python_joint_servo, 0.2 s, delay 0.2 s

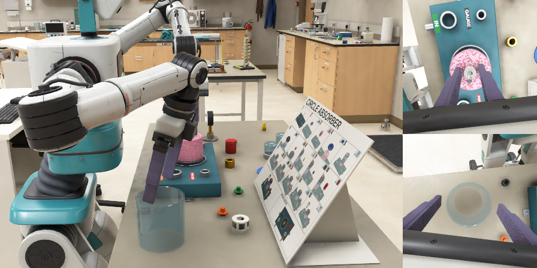R joints 122 89 -112 134 -68 103 -112, 232 -327 139, -26 9 -96, 35 94 0, 122. L joints 123 15 -111 116 115 -76 -5, 332 58 143, 1 14 -99, 100 -9 0, 38. Torso joints 319. Base. Camera 214 -1178 506, 12 95 -29, 99 -13 -1
right.servo_j([2.123, 1.549, -1.952, 2.341, -1.185, 1.793, -1.948])
right.gripper.move(0.122)
left.servo_j([2.150, 0.262, -1.933, 2.022, 2.007, -1.323, -0.090])
left.gripper.move(0.038)
torso.move(0.319)
base.move(0.000, 0.000, 0.000)

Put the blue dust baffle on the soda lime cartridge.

left.servo_j([2.161, 0.270, -1.916, 2.017, 2.025, -1.342, -0.099])
left.gripper.move(0.037)
